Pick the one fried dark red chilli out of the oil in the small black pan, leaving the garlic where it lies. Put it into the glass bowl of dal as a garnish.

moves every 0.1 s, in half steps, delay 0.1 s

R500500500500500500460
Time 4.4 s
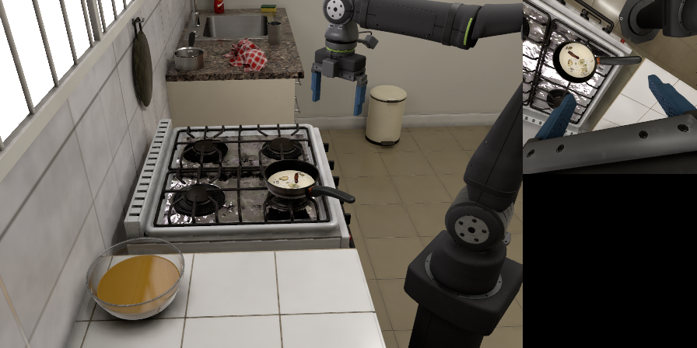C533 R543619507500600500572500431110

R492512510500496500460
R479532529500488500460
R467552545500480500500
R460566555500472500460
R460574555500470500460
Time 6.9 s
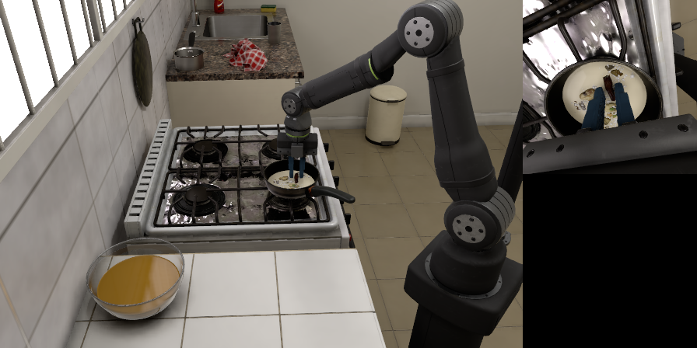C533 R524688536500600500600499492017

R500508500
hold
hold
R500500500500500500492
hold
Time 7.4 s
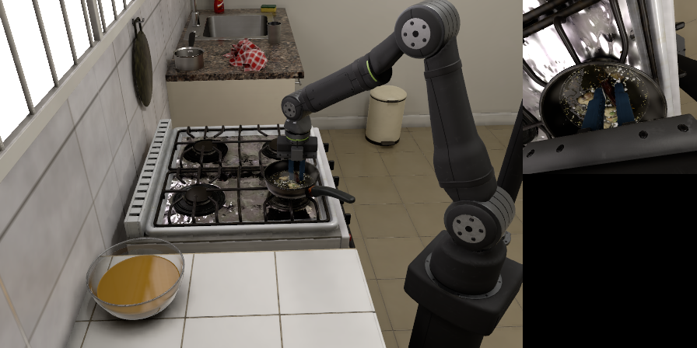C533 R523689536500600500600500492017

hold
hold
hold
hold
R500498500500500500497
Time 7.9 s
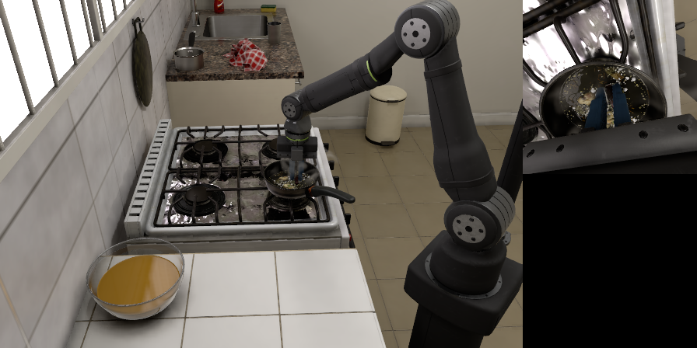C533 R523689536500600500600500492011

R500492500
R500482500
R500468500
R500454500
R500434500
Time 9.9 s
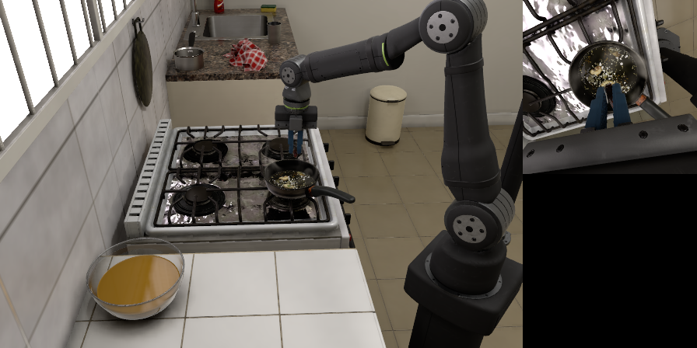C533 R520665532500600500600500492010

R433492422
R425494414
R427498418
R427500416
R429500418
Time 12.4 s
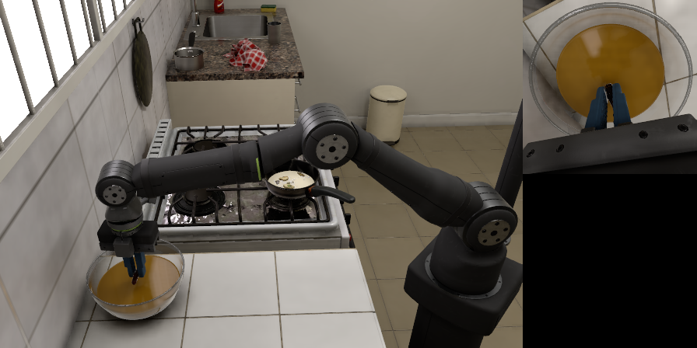C533 R431684433501600500600499492010

R500514500
hold
hold
hold
hold
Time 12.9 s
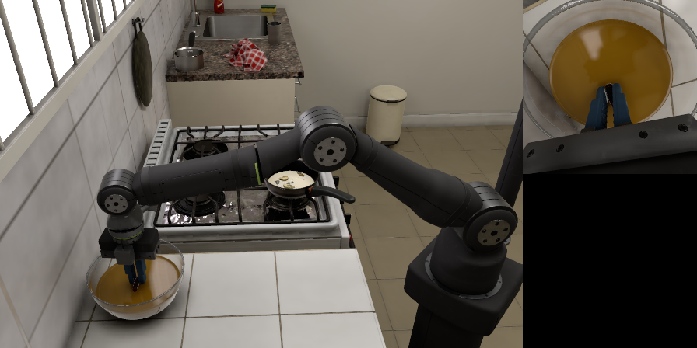C533 R431687433500600500600500492010

hold
hold
R500500500500500500529
hold
hold
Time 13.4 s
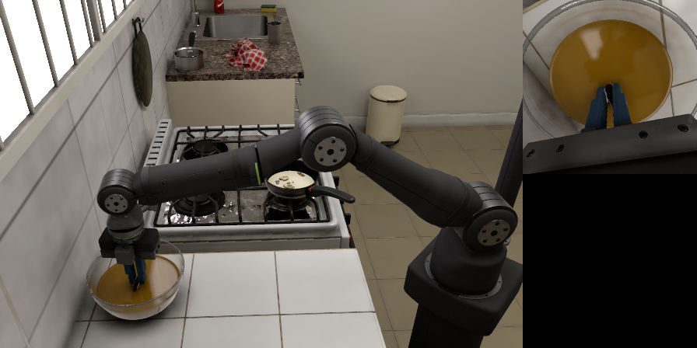C533 R431687433500600500600500492010

hold
hold
hold
R500498500
R500474500
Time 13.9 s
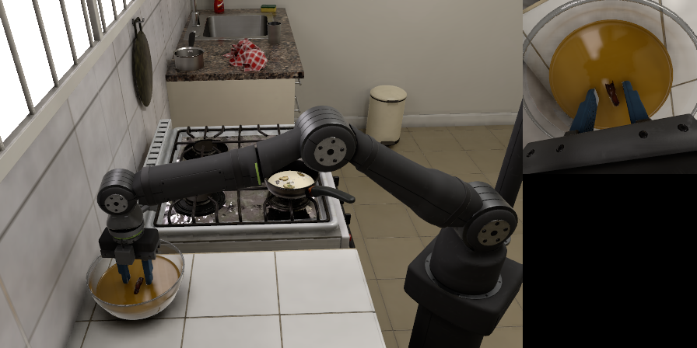C533 R431687433500600500600500492039

R500446500
R500416500
R500404500
R500402500
R500422500
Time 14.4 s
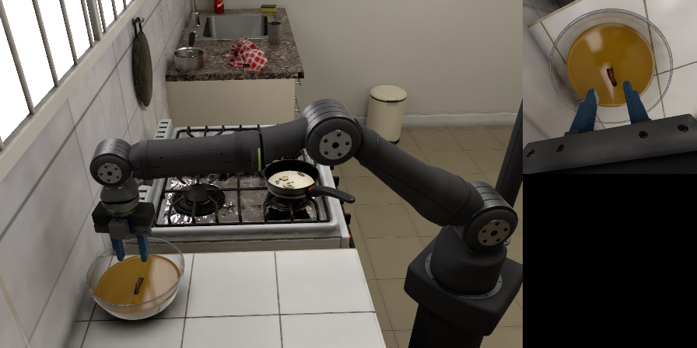C533 R431668433500600500600500492039

R500452500
R500484500
hold
hold
hold
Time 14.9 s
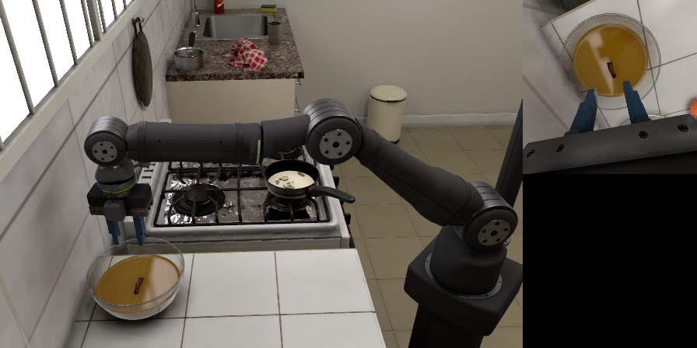C533 R431659433500600500600500492039

R500500500
hold
hold
hold
hold
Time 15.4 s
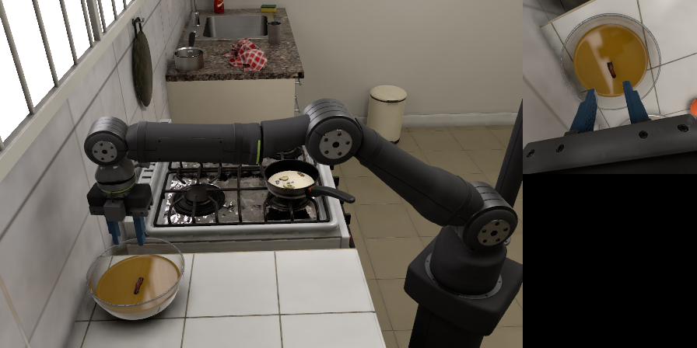C533 R431659433500600500600500492039

hold
hold
hold
hold
hold
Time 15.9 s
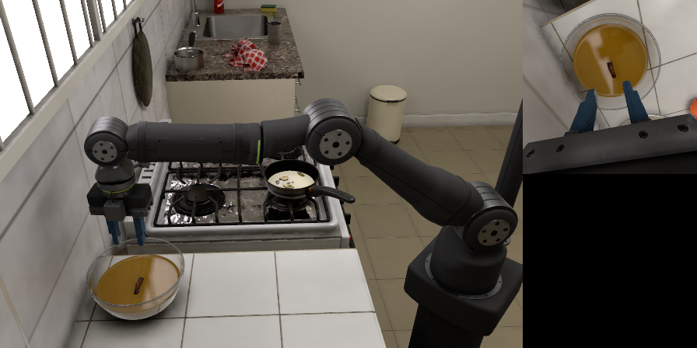C533 R431659433500600500600500492039

hold
hold
hold
hold
hold
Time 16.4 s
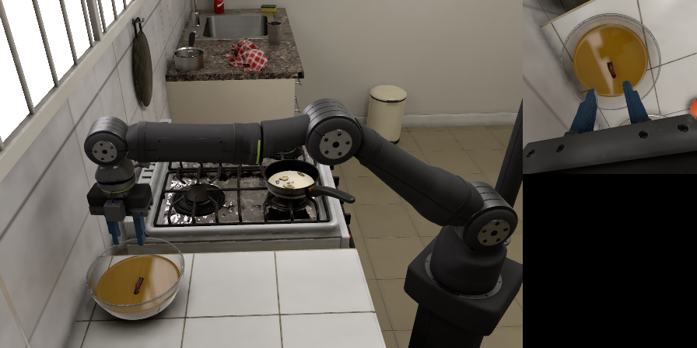C533 R431659433500600500600500492039

done
